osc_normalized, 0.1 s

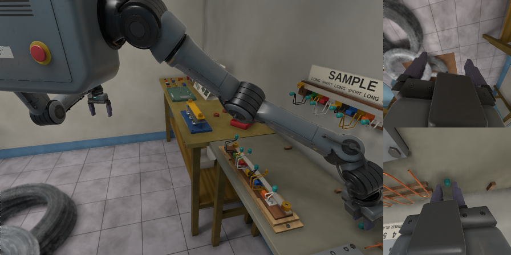R -7 -896 856, 16 -41 -90, 93 38 0, 26. L 505 239 912, 0 0 -100, 0 -100 0, 94. Base. Camera -493 -440 1387, 88 13 -46, 15 -99 0

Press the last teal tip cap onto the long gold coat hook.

[0.007, -0.014, -0.031, 0.000, 0.000, 0.000, 0.45, 0.000, 0.000, 0.000, 0.000, 0.000, 0.000, -1.00, 0.000, 0.000, 0.000]
